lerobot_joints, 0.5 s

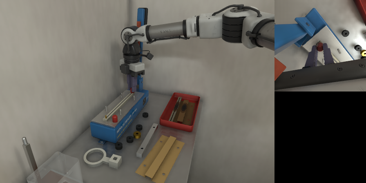R joints 40 99 -105 67 -77 80 120, 873 -93 100, 1 -1 -100, -99 10 -1, 17. Torso joints 688. Base. Camera 345 405 428, 64 -64 -43, -71 -71 0
{"j1.pos": 40.5, "j2.pos": 98.7, "j3.pos": -104.7, "j4.pos": 66.9, "j5.pos": -76.6, "j6.pos": 79.9, "j7.pos": 120.2, "grip.pos": 15, "t1.pos": 687.8, "forward.pos": 0.0, "left.pos": 0.0, "turn_left.pos": 0.0}

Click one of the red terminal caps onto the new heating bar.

{"j1.pos": 40.8, "j2.pos": 99.3, "j3.pos": -104.4, "j4.pos": 67.5, "j5.pos": -76.2, "j6.pos": 80.4, "j7.pos": 120.4, "grip.pos": 7, "t1.pos": 687.7, "forward.pos": 0.0, "left.pos": 0.0, "turn_left.pos": 0.0}
